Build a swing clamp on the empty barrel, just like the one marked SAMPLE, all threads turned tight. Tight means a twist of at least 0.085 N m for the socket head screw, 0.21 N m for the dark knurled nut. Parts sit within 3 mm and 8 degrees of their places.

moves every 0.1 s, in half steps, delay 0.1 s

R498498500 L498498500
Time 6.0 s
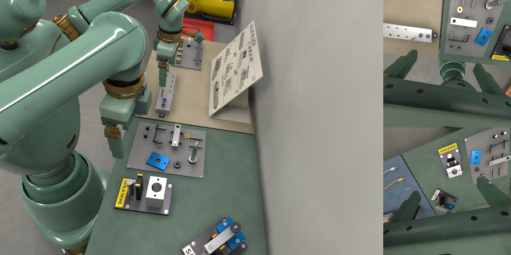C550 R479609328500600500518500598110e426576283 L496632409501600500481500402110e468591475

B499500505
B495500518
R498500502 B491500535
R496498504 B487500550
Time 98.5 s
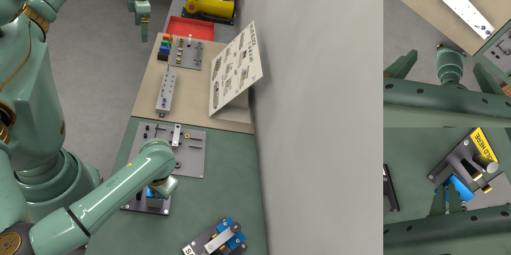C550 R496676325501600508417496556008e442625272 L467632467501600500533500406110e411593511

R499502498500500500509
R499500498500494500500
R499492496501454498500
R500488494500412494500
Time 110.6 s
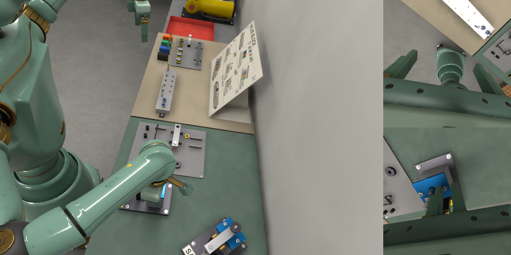C550 R495675323500600508493508401017e441621271 L467631467501600500533500406110e411593511

R500498500501386490500
R499498502501386490500
R498500499500386492500
R498500499500386492500
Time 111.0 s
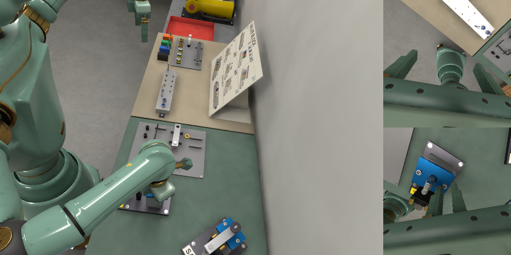C550 R495675324501600508570505428017e440619271 L467632467501600500533500406110e411593511

R499500502500386492500
R499502504500386492500e505488505
R498506506500386492500
R500508508500394492483
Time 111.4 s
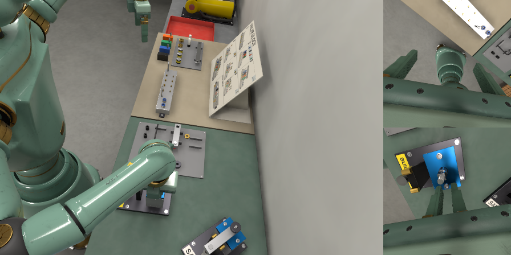C550 R495675324501600507600499504017e441618272 L467631467501600500533500406110e411593511

R498506506501432496500
R499502502
hold
R499502502500508500500
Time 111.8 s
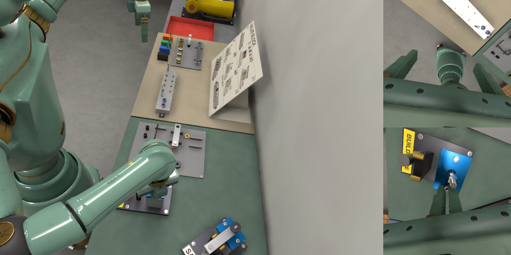C550 R495676325500600508590496543008e441617272 L467632466501600500533500406110e411593511

R499502502499548504500
R499502502500590506500
R499502502500610508500
R499502502500616508500
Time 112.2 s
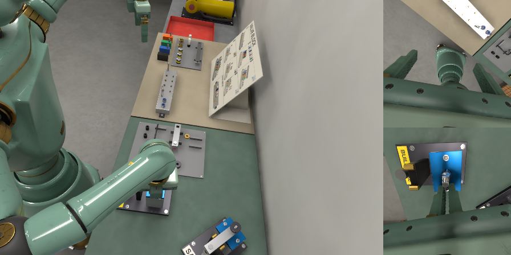C550 R495676325500600508600499502008e441618272 L467631466501600500533500406110e411593511

R499502502500618508500e502506501
R500502500500616508500
R500502500500616508500
R502502501500618508500
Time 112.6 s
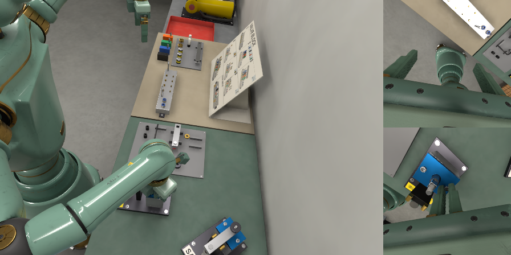C550 R495676325500600507569505428008e441619272 L467631467501600500533500406110e411593511

R502502501500618508500
R502502501500616506500e500504500
R502502501500616506500
R502502501500616508500
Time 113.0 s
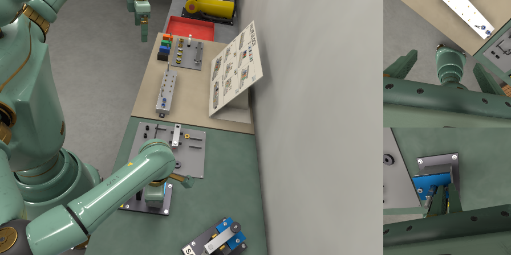C550 R495676325500600508492508401008e442621272 L467631467501600500533500406110e411593511

R502502499500618508500
R502502499500618508500
R501502498500616508500
R501502498500616508500
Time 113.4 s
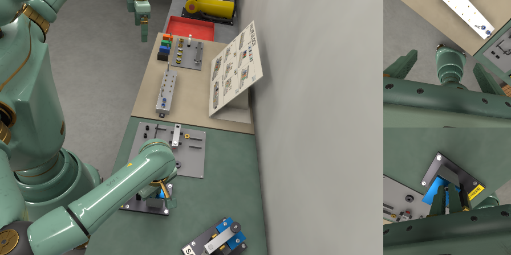C550 R495676325500600508421505439008e442623272 L467631467501600500533500406110e411593511

R501502498500618508500
R501502498500618508500e500502500
R501502498500616508500
R501502498500608508500
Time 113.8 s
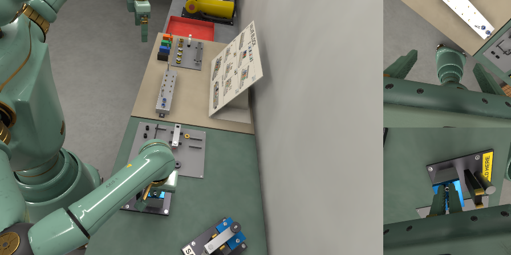C550 R495676325501600508404499529008e441625272 L467631467501600500533500406110e411593511

R501502498498570506500
R501502498499528504500
hold
hold
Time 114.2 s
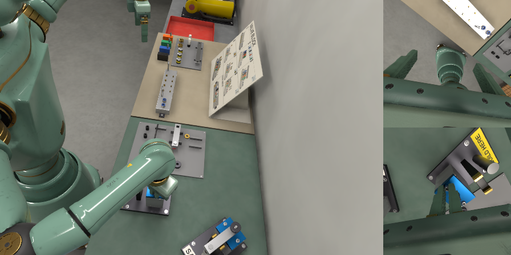C550 R495676325500600507417496556008e442625272 L467632467501600500533500406110e411593511

R500500500500500500500
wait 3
R500500500500500500510
R500500500500500500509
hold
hold
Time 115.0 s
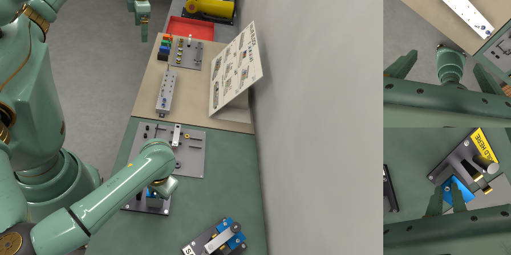C550 R496676325500600507417496556017e442625272 L467631467501600500533500406110e411593511

R499496498501484498500
R498492493501442496500
R498490491500404492500
R498492493500388492500
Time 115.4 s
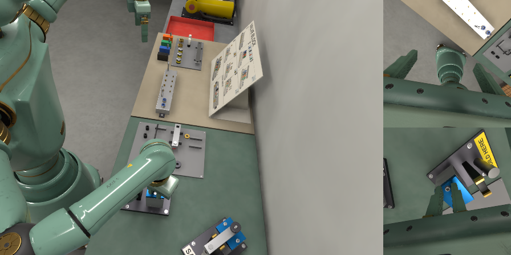C550 R495676325500600507408497540017e442625272 L467632467501600500533500406110e411593511

R499496496500386492500
R499498498500386492500
R498498499500386492500
R498498499500386492500
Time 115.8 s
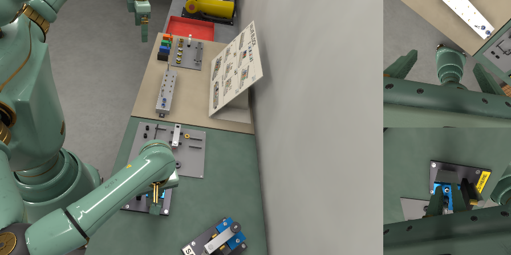C550 R495675323500600508408503460017e441623271 L467632467501600500533500406110e411593511

R500500500500386492500e498486499
R500500500500386492500
R500498500500386492500
R498498499500386492500
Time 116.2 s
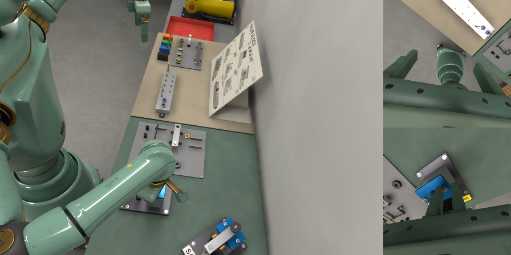C550 R495675323500600507469507405017e441621271 L467631467501600500533500406110e411593511

R498498499500386492500
R498500499502386492500
R500500500502386492500
R500500500500386492500
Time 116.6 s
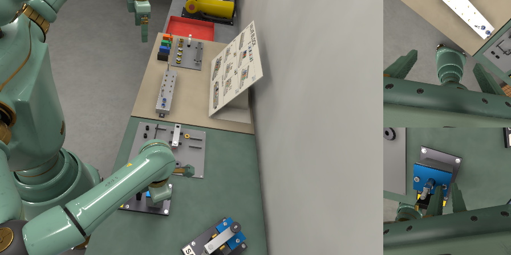C550 R495675323500600507550506414017e441620271 L467632467501600500533500406110e411593511

R500498500501386490500e501488502
R499500502500386492500
R498502506500386492500
R500508508500386492500
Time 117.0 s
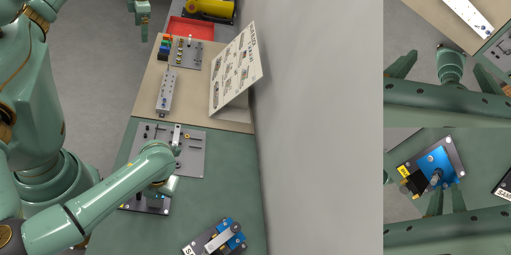C550 R495675324500600507598501479017e441618272 L467632467501600500533500406110e411593511

R498510506502404494483
R499506504501446496500
hold
hold
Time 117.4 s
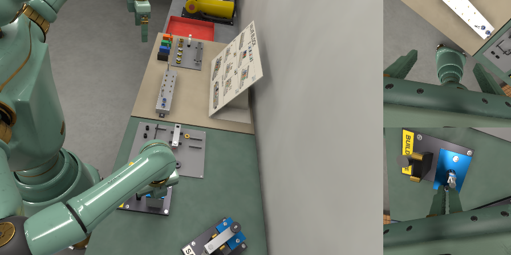C550 R495676325501600508590496543008e441618272 L467631466501600500533500406110e411593511

R498502501499518502500
R498502501501562504500
R499502502500598508500
R499502502500614508500e502504501
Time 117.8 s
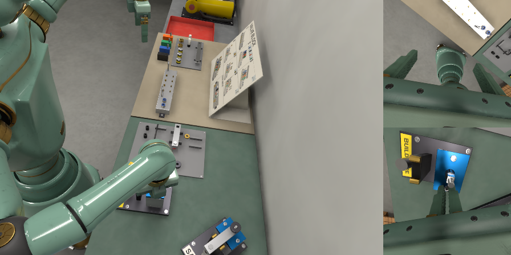C550 R495676325501600507597497526008e441618272 L467632466501600500533500406110e411593511

R499502502500616508500
R499502502500616508500
R500502500500616508500
R502502501500618508500
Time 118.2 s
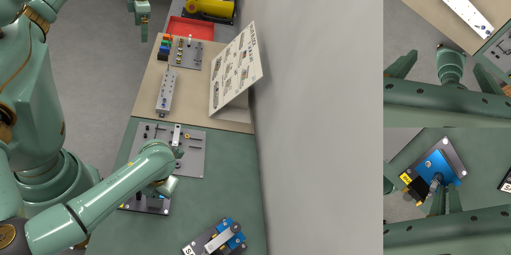C550 R495676325500600507585504447008e441619272 L467631466501600500533500406110e411593511

R502502501500618508500
R502502501500616508500e500504500
R502502501500616506500
R502502501500618506500
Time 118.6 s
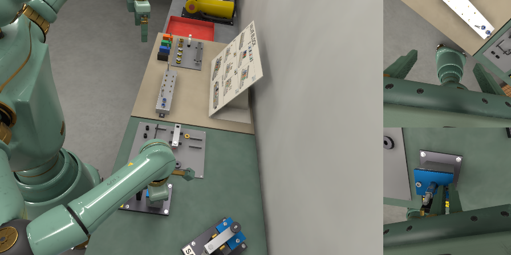C550 R495676325500600507517507402008e442621272 L467631467501600500533500406110e411593511

R502502501500618508500
R502502499500616508500
R502502499500616508500
R501502498500618508500
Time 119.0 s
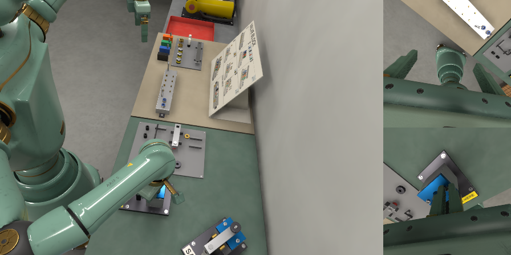C550 R495676325500600508438506421008e442623272 L467632467501600500533500406110e411593511

R501502498500618508500e500504500
R501500498500616508500
R501500498500616508500
R501500498499616510500
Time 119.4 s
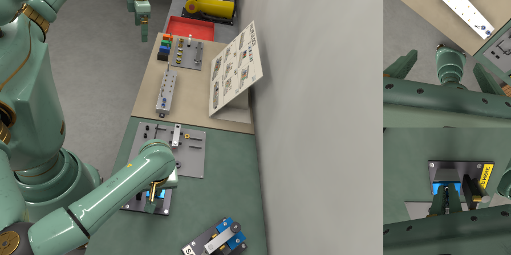C550 R495676325501600508400501493008e442624272 L467631467501600500533500406110e411593511

R501500498498598508500
R501502498499556504500
hold
hold
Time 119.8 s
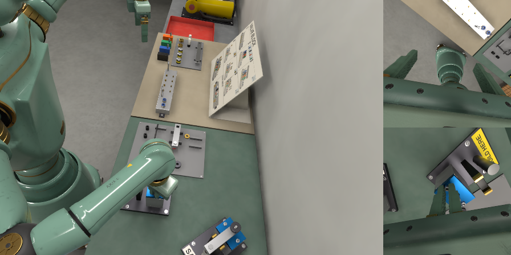C550 R495676325500600507417496556008e442626272 L467632467501600500533500406110e411593511

R499500498500500500510
R499500498500500500509
R498500499500496500500
R499496498501462498500
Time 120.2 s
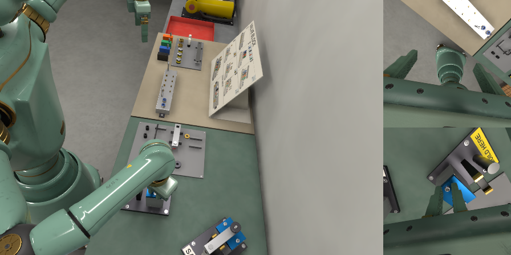C550 R495677325500600508418496557017e442626272 L467632466500600500533500406110e411593511

R500490494500418494500
R500488492500392492500
R498492493500386492500
R499496498500386492500e498482499
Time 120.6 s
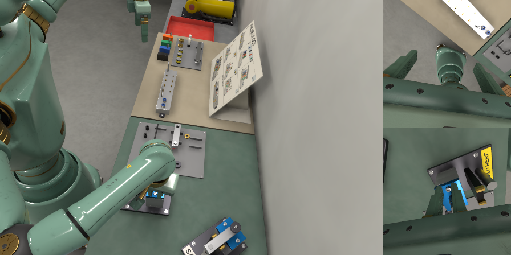C550 R495675324500600508401500511017e441625272 L467632466501600500533500406110e411593511

R498498499500386492500
R500498500500386492500
R500500500500386492500
R500500500500386492500
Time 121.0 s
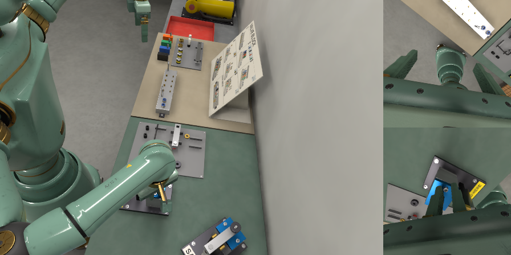C550 R495675323500600507425505434017e441622271 L467632467501600500533500406110e411593511

R498500499500386492500
R498498499500386492500
R498498499500386492500
R500500500502386492500
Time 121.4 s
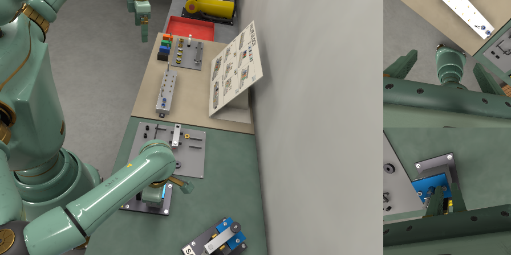C550 R495675323500600507499507400017e441621272 L467632467501600500533500406110e411593511

R500500500502386492500
R500498500501386490500e498486499
R498498501501386490500
R498500501500386492500
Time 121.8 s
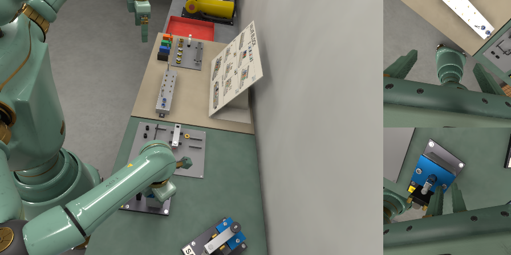C550 R495675323500600508574505433017e441619272 L467632466501600500533500406110e411593511

R499502502500386494500
R500504506500386492500
R500508508500388492500
R498508506502424494500
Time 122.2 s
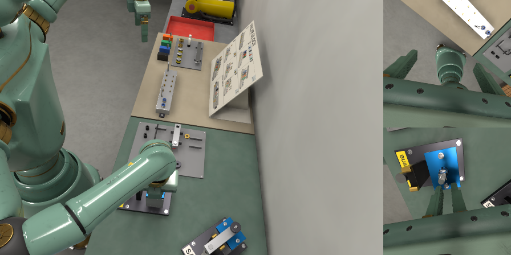C550 R495676324500600507598498520017e441618272 L467631467501600500533500406110e411593511

R499504502501468498500
hold
hold
R498498501500500500483
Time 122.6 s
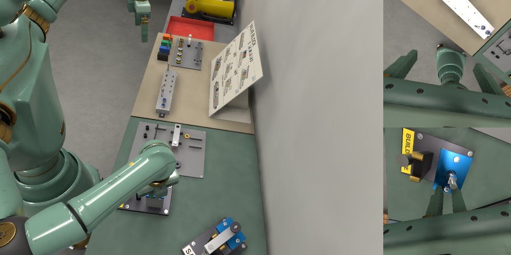C550 R496677325500600507590497543017e441618272 L467632466501600500533500406110e411593511

hold
hold
hold
R500498500500504500500
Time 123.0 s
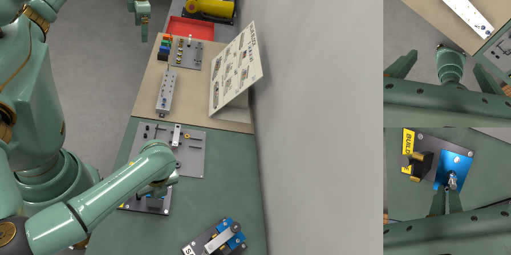C550 R495677325500600507590497543009e441618272 L467632466501600500533500406110e411593511

R500498500499534502500
R500498500501572504500
R500498500500594506500
R500498500500598506500e500500500
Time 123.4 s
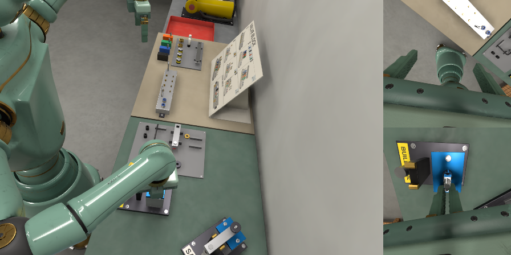C550 R495677325500600508599499510009e441618272 L467631466501600500533500406110e411593511

R500498500498598506500
R500498500500598506500
R500498500500600508500
R500498500500598508500
